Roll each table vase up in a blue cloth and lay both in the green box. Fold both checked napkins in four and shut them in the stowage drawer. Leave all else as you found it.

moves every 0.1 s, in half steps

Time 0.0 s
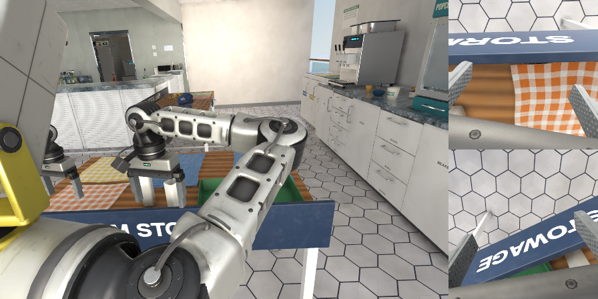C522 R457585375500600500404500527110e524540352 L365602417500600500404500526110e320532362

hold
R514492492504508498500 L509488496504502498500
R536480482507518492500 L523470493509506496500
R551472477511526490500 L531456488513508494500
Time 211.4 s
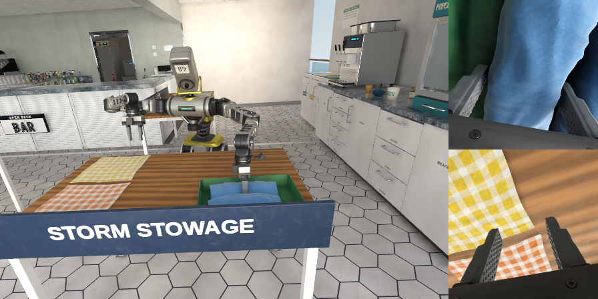C522 R376602550498598483599500485050e327564609 L515638468500600491501491400078e531582543

L501458503
L501450505
L501450503
L499452502
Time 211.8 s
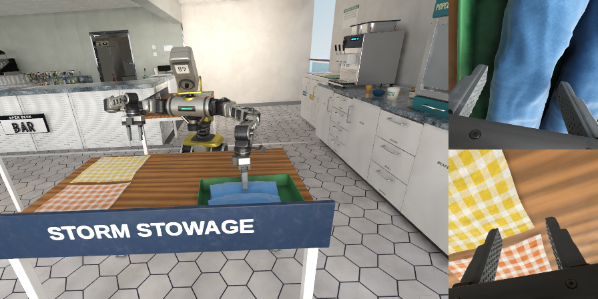C522 R376602550498598483599500485050e327564609 L515627468500600491501491400078e532578543

L496452507502498501497
L479458527502492504500e515478509
L461466546504484505496
L453470556506480506500
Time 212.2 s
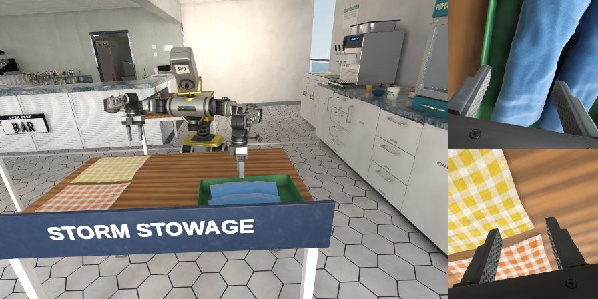C522 R376602550498598483599500485050e327564609 L511618474499600492508493401071e535574545

L450468556505480508496
L450468556505480508500
L451468555505480508496
L451470555507480509500
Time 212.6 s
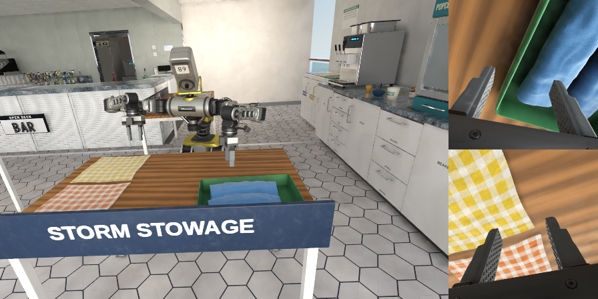C522 R376602550498598483599500485050e327564609 L500611486495600495524496403063e540574549

L451472555505478508495
L446480547502474504500
L440488541501470503500
L438494537500468504500e495492497
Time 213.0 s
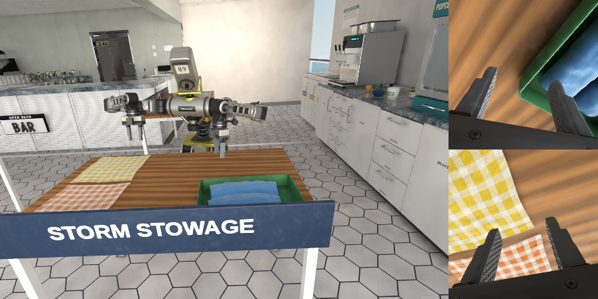C522 R376602550498598483599500485050e327564609 L488606497492600495542499409058e541573549

L440494538498468503500
L440492538498468503500
L438494537498468503496
L441494537498468503500
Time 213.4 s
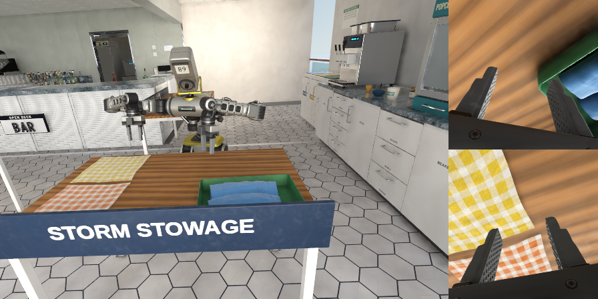C522 R376602550498598483599500485050e327564609 L474605506491599491563499422054e538572547

L441494537498468503500
L441494537499466502500
L440494538499466502497
L440494538498468503500
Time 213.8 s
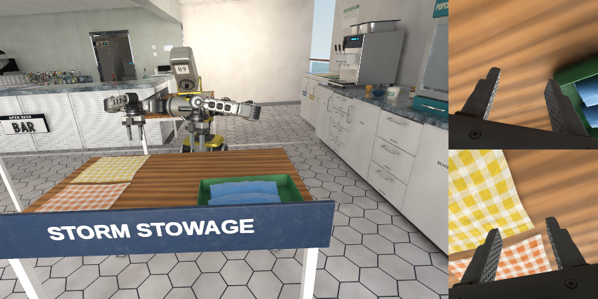C522 R376602550498598483599500485050e327564609 L461604514493599487580498441051e531570543

L441492537498468503500
L441492537498468503500e455482482
L443494536498470503500
L466496522501482503500
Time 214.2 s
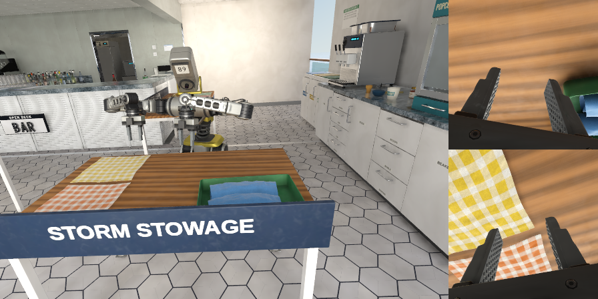C522 R376602550498598482599500485050e327564609 L448602523494598484592499461051e521567539

L490500505502494501500
hold
hold
hold
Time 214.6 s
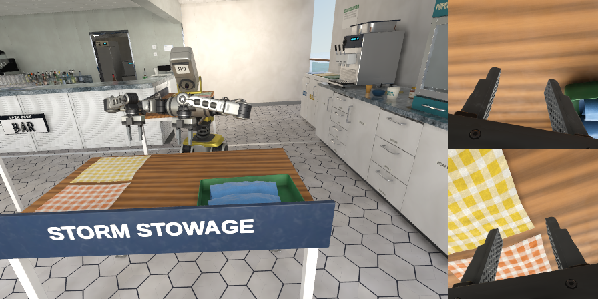C522 R376602550498598483599500485050e327564609 L447602523494599484593500464051e520567539

B494500500
B483500500
B470500500
B459500500
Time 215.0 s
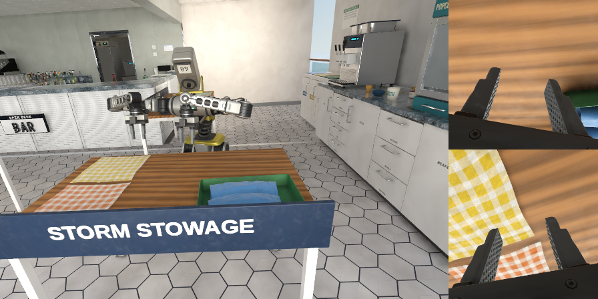C522 R379602559498598483599500485050e329564615 L450602532494599484593500464051e522567545

L501500503 B451500500
B444500500
B439500500
B437500500
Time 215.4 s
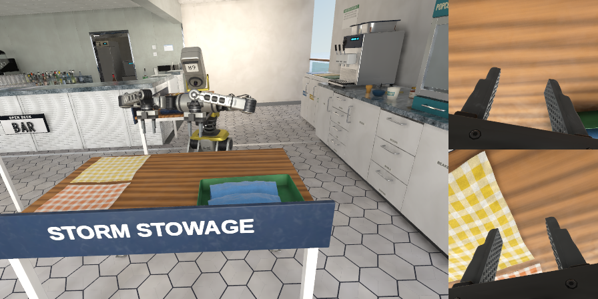C522 R387602583498598483599500485050e337564638 L458602556494599484593500464051e529567568

B437500500
B439500500
B444500500
B451500500
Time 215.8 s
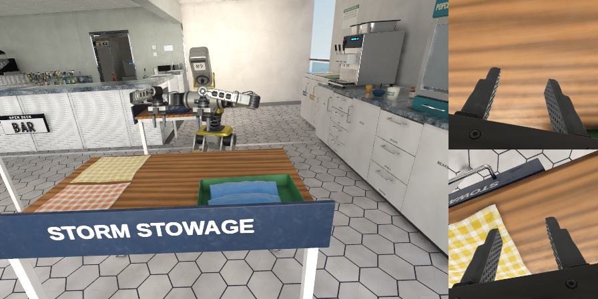C522 R396602608498598482599500485050e345564664 L466602582494598484593500464051e538567594

B459500500
B470500500
B481500500
hold
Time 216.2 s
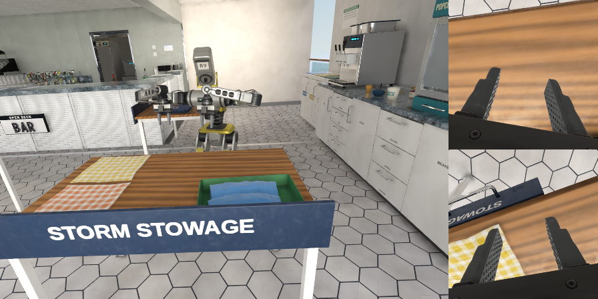C522 R400602620498598482599500485050e350564678 L470602593494598484593500464051e543567608

B500500496
B501500488
B500500480
B500500473
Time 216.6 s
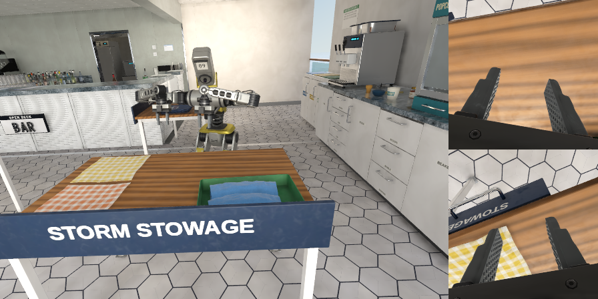C522 R396602622497598483598500481050e349564682 L465602593493599484592500460051e539567605

L497500501 B499500465
B499500458
R498500503 B500500451
B500500445
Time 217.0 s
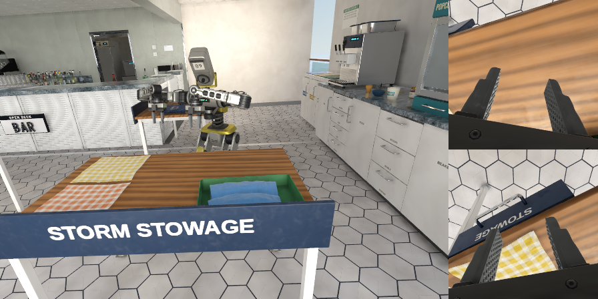C522 R384602634495598483595500468050e347564697 L449602595491599486585500448051e526567598

B500500440
B500500435
B500500430
B500500426
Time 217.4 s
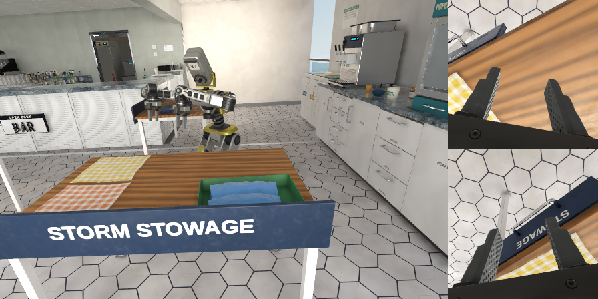C522 R371602653491598485586500449050e347564723 L426602602488599488573500431051e503567589

B500500423
B500500421
B500500419
L499500502 B500500419
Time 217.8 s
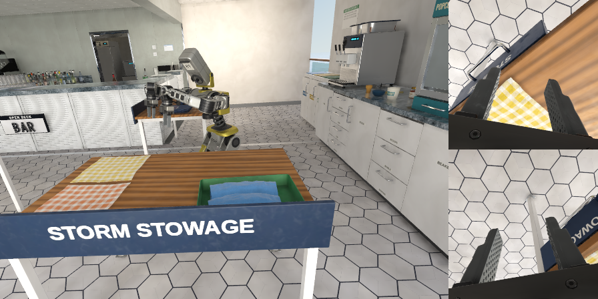C522 R361602679488598487571500429050e354564752 L401602616486599491553500415051e473567585

B500500419
B500500420
B500500422
B500500425
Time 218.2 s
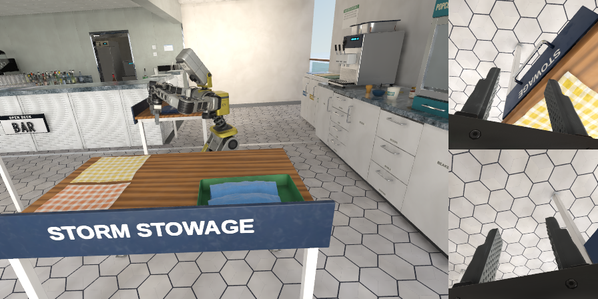C522 R357602707485598491552500414050e369564779 L381602636484599495531500405051e442567588

B500500428
B500500432
B500500437
B500500442
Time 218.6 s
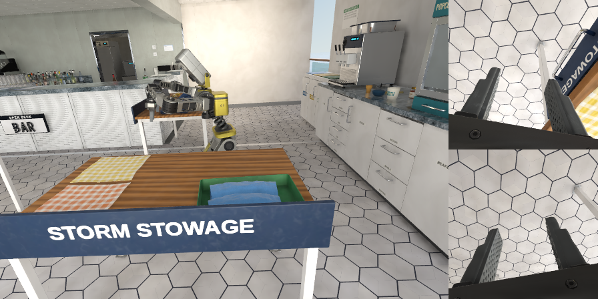C522 R359602730483598494533500406050e387564799 L368602656483599498511500401051e418567597

B500500448
L499498497 B500500454
B500500461
L501500498 B500500469
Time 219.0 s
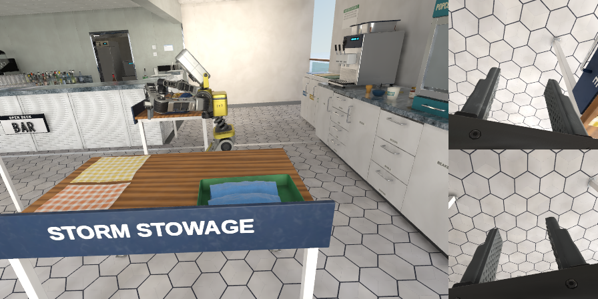C522 R363602744483598496521500402050e401564811 L362602669483599500499500400051e402567606

B500500477
R499500497 B500500484
L501500498 B500500492
B504500498
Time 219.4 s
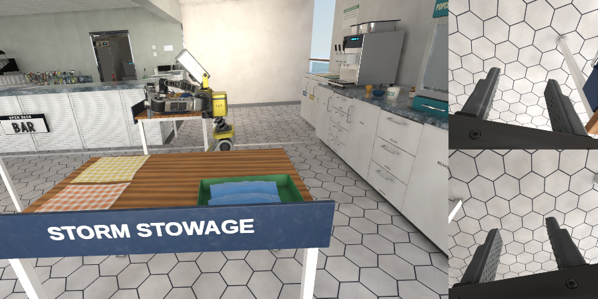C522 R365602749483598497516500401050e406564814 L361602674483599501493500400051e397567609

B514500500
B527500500
B540500500
B550500500
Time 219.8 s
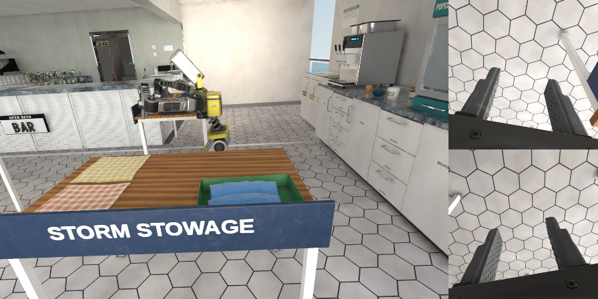C522 R355602749482598497516500401050e395564814 L350602674483598501493500400051e386567609

B557500500
B560500500
B559500500
B556500500
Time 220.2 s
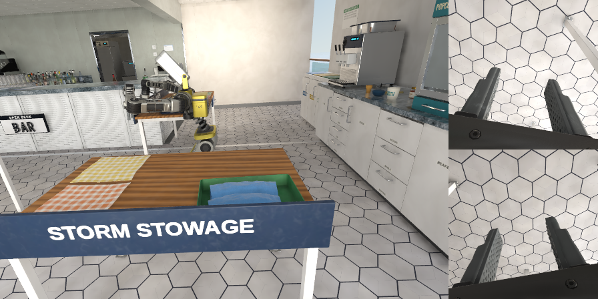C522 R325602750483598497516500401050e369564815 L321602675483599501493500400051e360567610

L500500500 B550500500
B541500500
B529500500
B516500500
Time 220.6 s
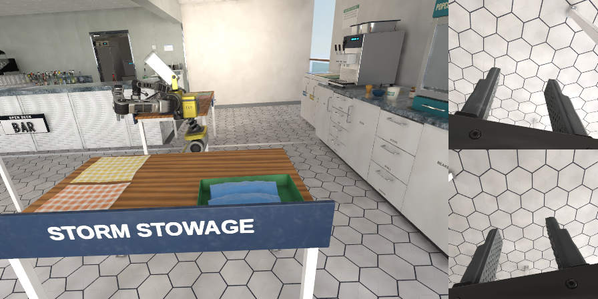C522 R308602750483598497516500401050e350564815 L304602675483599501493500400051e342567610

B504500501
B501500505
B503500512
B507500519
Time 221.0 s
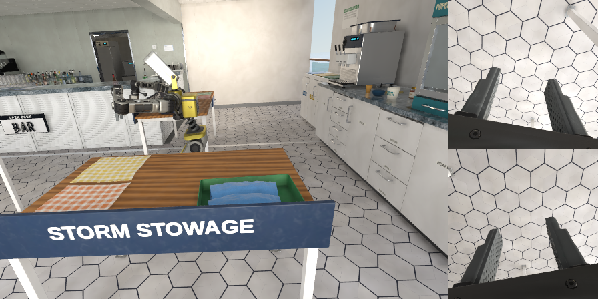C522 R306602748483598496518500402050e347564814 L304602672483599501496500400051e342567609

B510500526
L501500498 B512500532
R498500499 B514500538
R499500497 B516501544
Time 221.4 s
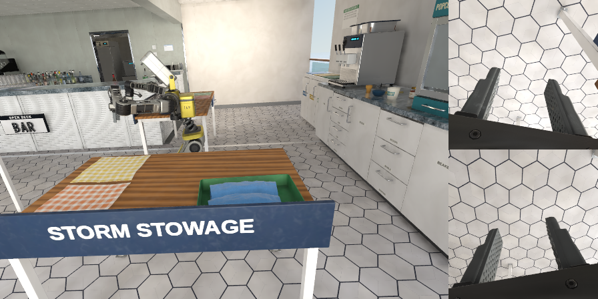C522 R297602736483598495529500404050e332564807 L303602661483599499507500400051e347567602

B518501550
B519501555
B521501560
L501500498 B523501564
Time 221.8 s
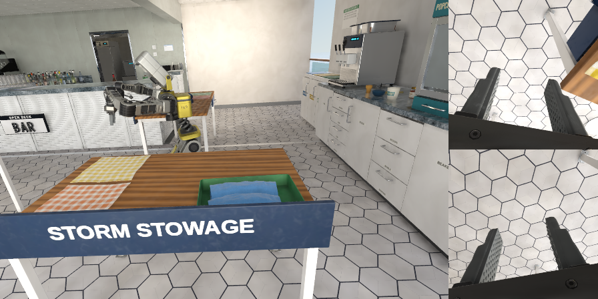C522 R286602714484598492545500411050e308564791 L304602641483599496524500403051e357567592

B524501568
B525502572
B527502576
R499500497 L500500500500498500500 B528502578
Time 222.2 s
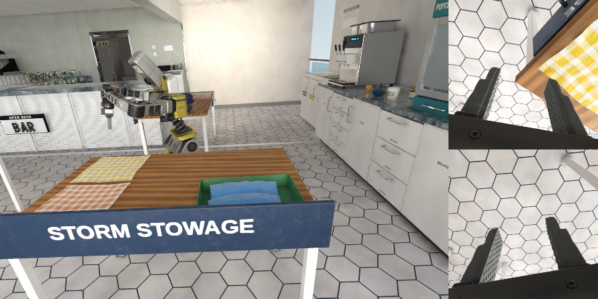C522 R276602684487598489564500423050e281564764 L311602617485599492545500411051e373567581

L500500500 B528502579
B528502581
B529502582
B529503583
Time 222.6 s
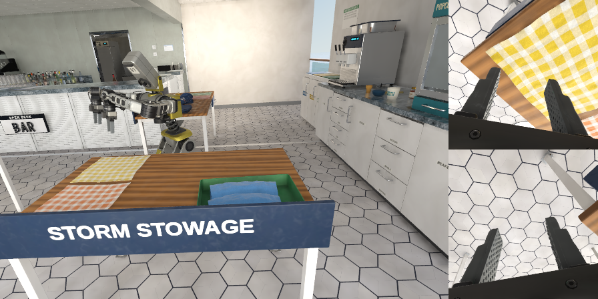C522 R274602648490598486581500442050e259564728 L324602593487599489567500426051e393567573

B529503583
B529502582
B529502580
B528502578
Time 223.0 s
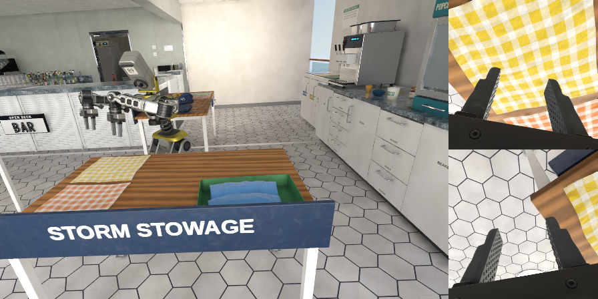C522 R281602613494598484593500464050e246564686 L344602572490599486583500445051e416567571

B527502576
B526502574
B524501570
B523501566
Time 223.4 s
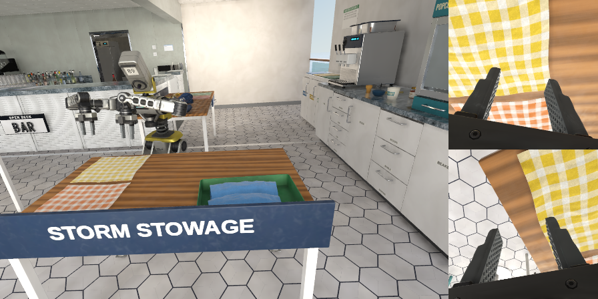C522 R294602585498598483599500486050e244564648 L365602559494599484594500465051e435567574

B522501562
B520501557
B518501552
R499498502 B517501547
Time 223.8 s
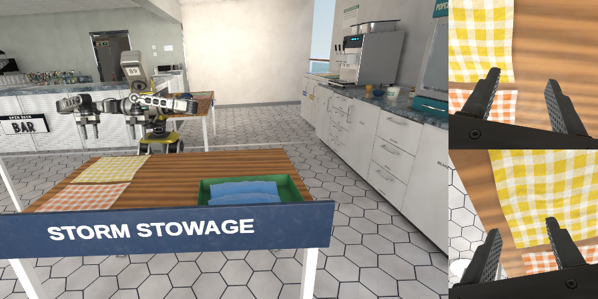C522 R307602568500598483600500501050e249564618 L381602553496599483598500479051e450567579

L498500499 B515501541
B512500535
R499500502 B510500528
B508500522
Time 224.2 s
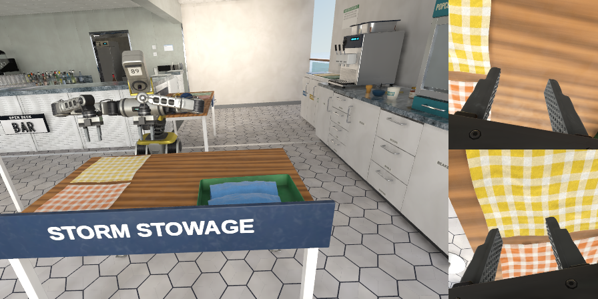C522 R317602556502598483599500512050e254564600 L392602549498599483600500491051e458567584

B505500515
R499500502 L497500501500502500500 B503500509
hold
hold
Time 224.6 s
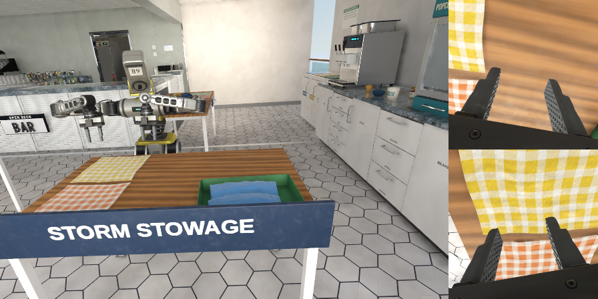C522 R320602554503598483599500515050e256564595 L395602549499599483600500493051e461567585

hold
hold
hold
R509516524504504500497 L464516483500498500497
R515532549506506501500 L426532467498498499495
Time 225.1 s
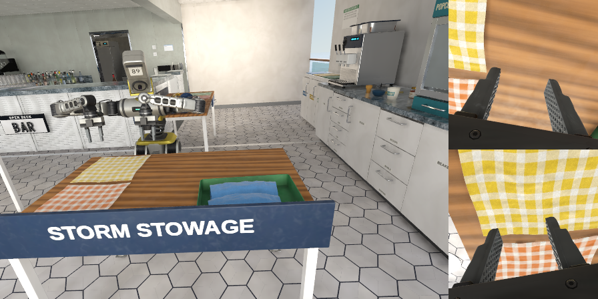C522 R321603556503599484599500514048e256564595 L392603547498599483600500493048e458568583

R515540556507506500500 L411538461498498499500
R517540557507508500500 L414536460497498501500
R519538558509508501500 L416538461497498501500
R520538556509506501496 L414538460497498501497
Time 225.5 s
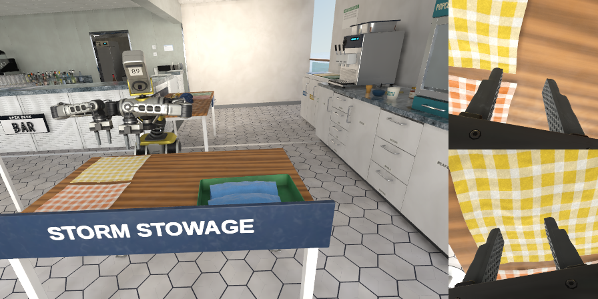C522 R325612568501599489600500508047e256567594 L373612539499598482600500495046e440571574

R518538555509506501500 L414538460497498501500e413510478
R518538555509508501500 L414536460497496501500e415506486
R519538558507508500500 L416536461
R517538557507506500497 L414536460497498501497
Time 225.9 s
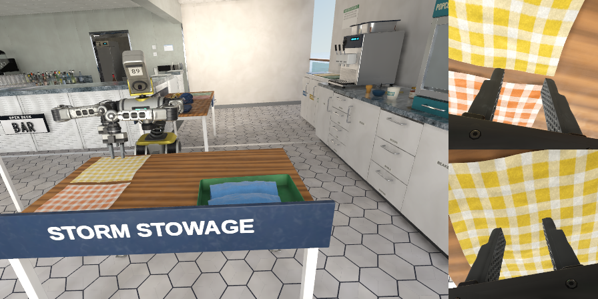C522 R330621581501600495600500503043e258570592 L354620531500598481600499497043e420573571

R517536557509506501500e514508488 L414536460496498502500
R518538552509506501500 L420538462
R514538532504504500500 L445540474497498501500
R510542511 L472542485
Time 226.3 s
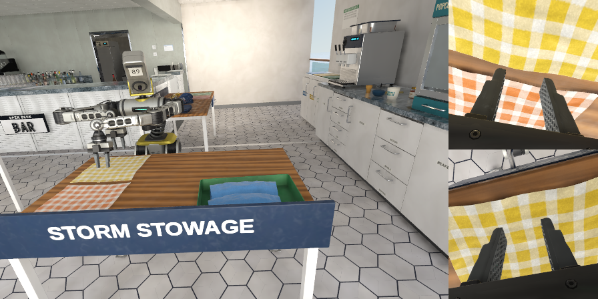C522 R333629591500600500600500499040e261574589 L338629524500598480600500498040e399577573

R509544501 L484542488
R508542498 L485542491
R507542500 L485542493
R507542500 L487542495
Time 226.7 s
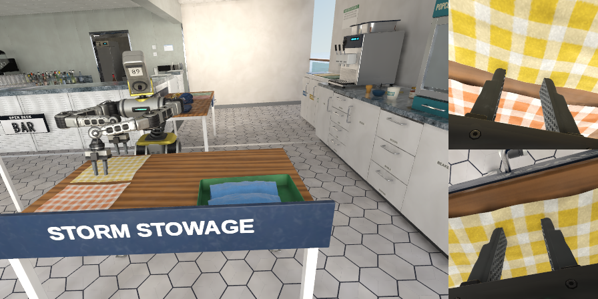C522 R335639591500600500600500499040e263579588 L334638522500598479600500499040e393582575

R505530499 L491530495
R500518500 L497520498
R500512500 L500514500
R500512500 L500512500
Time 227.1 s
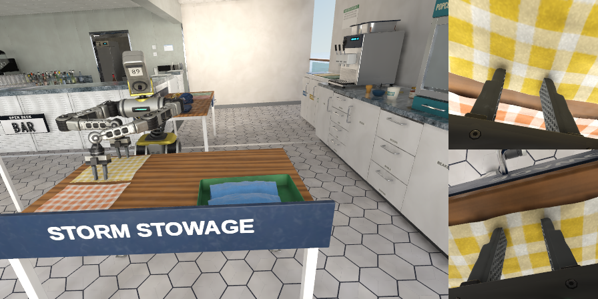C522 R335644591500600500600500499040e264582587 L333644521500598479600500499040e391585576

R500508500
L500504500
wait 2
R500506500500500500494 L500504500500500500494
hold
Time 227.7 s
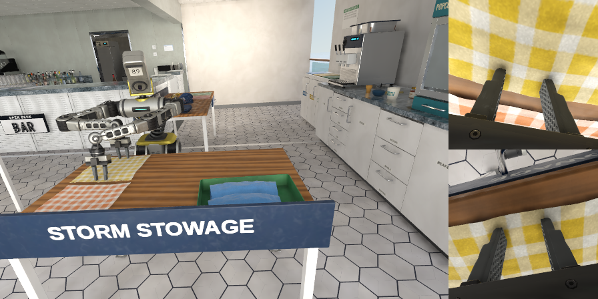C522 R335644591500600500600500499040e264583587 L333644521500598479600500499040e391585576

hold
hold
R500506500500500500497
R500506500500500500490
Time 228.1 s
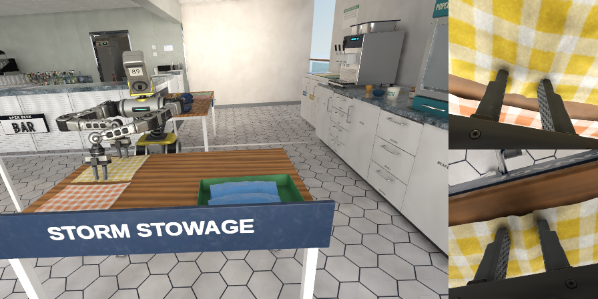C522 R336644591500600500600500499032e264583587 L333644521500598479600500499034e391585576

hold
R497506501500500500509
hold
hold
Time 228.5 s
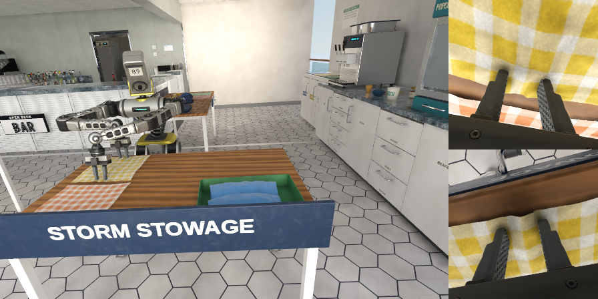C522 R336644591500600499600500499034e264583587 L333644521500598479600500499034e391585576

hold
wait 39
R500506500502500501495 L500504500500500500494
hold
R500506500500500500497
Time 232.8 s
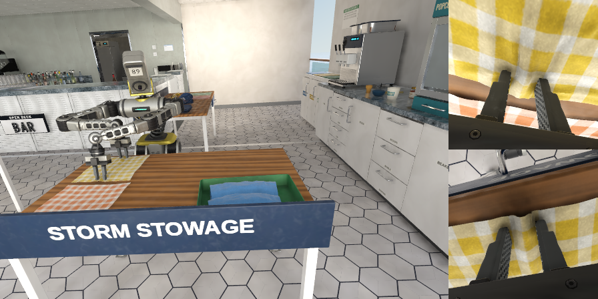C522 R336644591500600500600500499029e264583587 L333644521500598479600500498028e391585576

R497506501500500500490
R497506501
R497506501500500500509
hold
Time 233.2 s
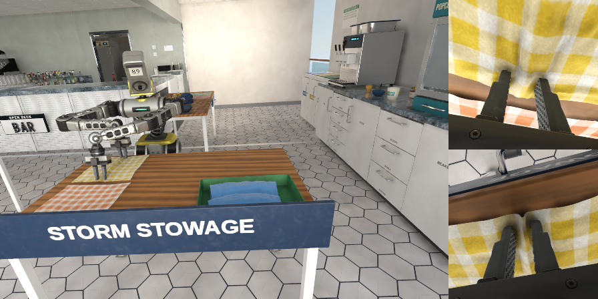C522 R336644591500600500600500499026e264583587 L333644521499598479600500498028e391585576

hold
hold
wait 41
R500506500502500501495 L501504498503500499494
hold
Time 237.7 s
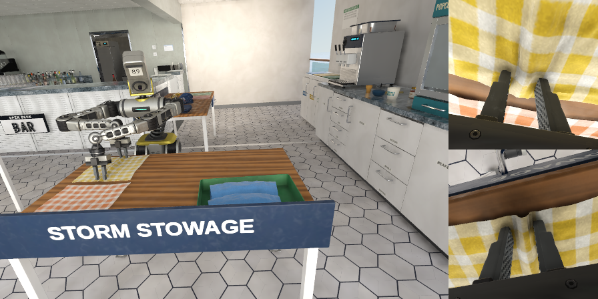C522 R336644591500600500600500499023e264583587 L333644521500598479600500498024e390585577

R499506502500500500497 L500504500500500500500
hold
hold
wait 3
R497506501500500500503
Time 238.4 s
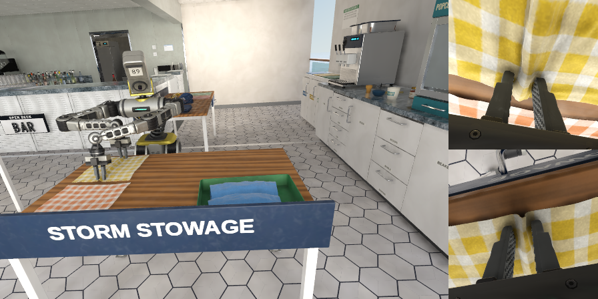C522 R336644591500600500600500499020e264583587 L333644521500598479600500499022e390585576

hold
hold
R499506502502500501497
hold
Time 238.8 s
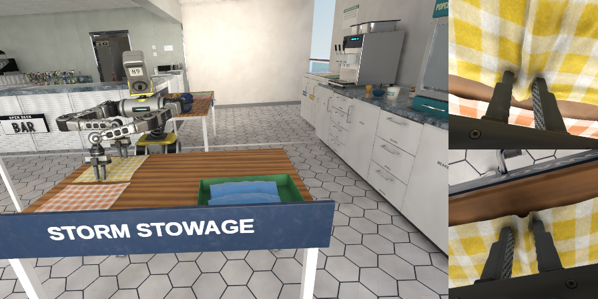C522 R336644591500600500600500498022e264583587 L333644521500598479600500499022e390585577

hold
hold
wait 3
R500506500500500500503
hold
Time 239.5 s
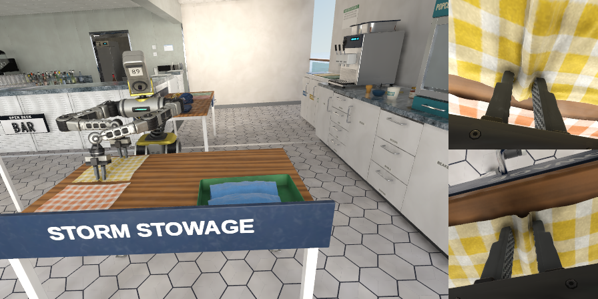C522 R336644591500600500600500499023e264583587 L333644521500598479600500499022e390585576

hold
R497506501500500500497
hold
hold
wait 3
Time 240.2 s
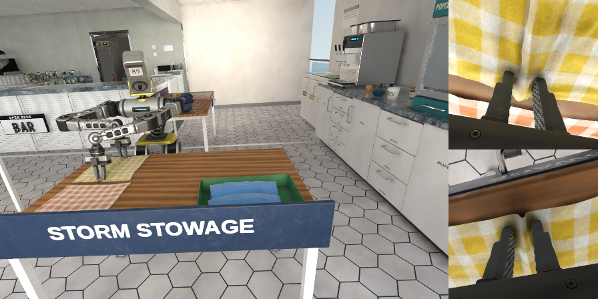C522 R335644591500600500600500498020e264583587 L333644521500598479600500499022e390585576

R500506500502500501503
hold
R499506502500500500500
R499506502500500500497
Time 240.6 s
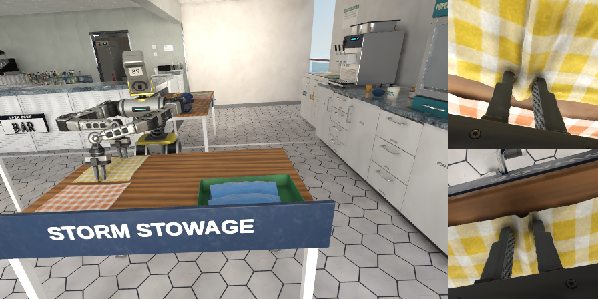C522 R336644591500600500600500498021e264583587 L333644521500598479600500499022e390585576

hold
hold
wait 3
R500506500500500500503
hold
